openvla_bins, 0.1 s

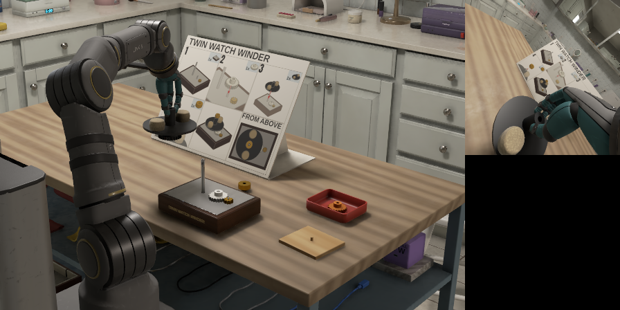R -138 -101 1678, 0 93 37, 34 -35 87, 16, tips 12 24 104, 21 52 105, 5 53 105. Base. Camera 732, 0 -93 -37

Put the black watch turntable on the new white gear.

139 133 118 127 129 129 3 128 128 128 128 128 128 128 128 128 128 128 128
